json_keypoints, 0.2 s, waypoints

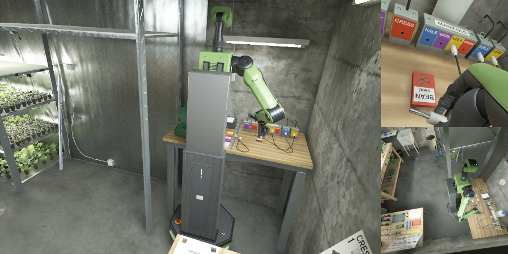R 271 -344 947, -2 8 -100, 83 -55 -6, 9, tips 15 33 125, 23 56 126, 5 57 125, -10 42 56. Base. Camera -1387 -258 1688, 88 25 -40, 29 -96 4
{"arm": {"points": [273.7, -354.5, 1066.3, 258.9, -336.5, 947.7, 283.2, -352.5, 945.8], "thumb": [14.8, 32.5, 125.0], "index": [23.3, 56.5, 126.3], "middle": [5.5, 56.8, 125.2], "ring": [-10.0, 42.1, 55.7]}, "base": [0.0, 0.0, 0.000]}

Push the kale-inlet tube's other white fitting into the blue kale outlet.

{"arm": {"points": [292.3, -360.4, 1064.9, 284.6, -340.2, 946.4, 299.5, -353.7, 944.9], "thumb": [17.2, 55.9, 116.8], "index": [21.1, 42.6, 121.2], "middle": [5.2, 47.7, 121.0], "ring": [-10.0, 42.1, 55.6]}, "base": [-0.1, 0.0, 0.000]}
